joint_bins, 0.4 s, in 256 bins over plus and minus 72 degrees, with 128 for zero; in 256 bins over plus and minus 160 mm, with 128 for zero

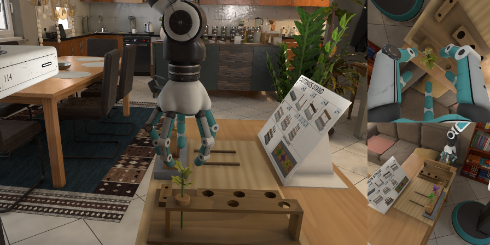R joints 11 31 116 0 33 1, 523 -86 214, 0 0 -100, 98 -21 0, 78, tips 0 -47 146, 45 -14 147, 28 38 147, -28 38 146, -45 -14 147. Torso joints 830. Base. Camera 527 -672 475, -1 95 -32, 100 1 2

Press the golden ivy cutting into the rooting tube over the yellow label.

128 144 125 128 115 128 125 128 128 128 128 128 128 128 128 128 128 128 128 128 128 128 128 128 128 128
